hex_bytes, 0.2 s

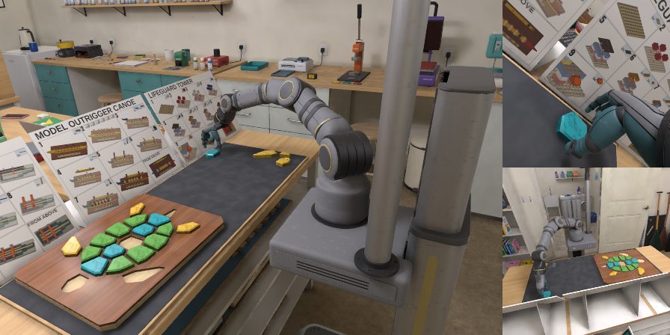R -174 545 1316, 0 100 0, -80 0 60, 41, tips 13 3 105, 13 76 106, 5 37 62. Base. Camera 589, -2 44 90, 100 4 0

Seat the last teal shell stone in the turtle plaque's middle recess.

80D7F48C48008008009497FC8408007FF7D1801800800800800800800
